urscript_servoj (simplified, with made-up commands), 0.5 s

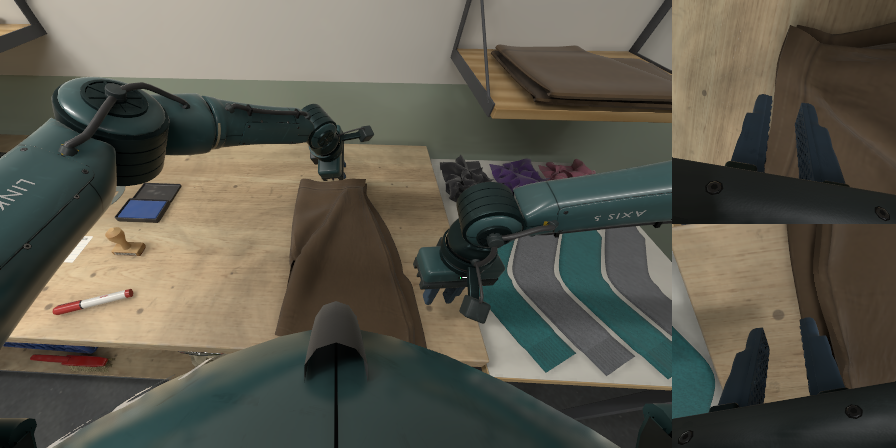R joints 100 49 -120 130 -100 69 -102, 325 -179 739, 0 0 -100, -6 100 0, 26. L joints 91 2 -120 53 94 -37 142, 668 -13 747, 48 -24 -84, -87 2 -50, 20. Torso joints 506. Base. Head 0 49. Camera 107 0 1184, 65 0 -76, 0 -100 0
right: servoj([1.7379, 0.8503, -2.0999, 2.2708, -1.7486, 1.1973, -1.7804])
right: rq_move(196)
left: servoj([1.5943, 0.0431, -2.0994, 0.9247, 1.6359, -0.6510, 2.4714])
left: rq_move(208)
set_torso([0.506])
set_base([0.000, 0.000, 0.0000])
set_head([0.0003, 0.8581])

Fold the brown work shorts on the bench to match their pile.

left: servoj([1.7135, 0.2098, -2.0981, 1.1898, 1.7457, -0.9130, 2.4921])
left: rq_move(222)
